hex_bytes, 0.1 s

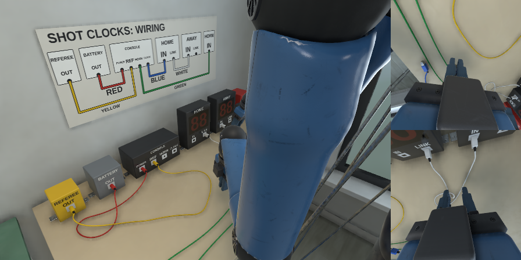R 186 527 965, -29 93 24, 71 4 71, 31. L 88 562 588, -6 99 15, -40 -16 90, 7. Base. Camera 640, -1 49 87, 100 3 0

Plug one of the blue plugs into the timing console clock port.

7E66D17F889B80E83DA388978E07D27487B7962FFF800800800
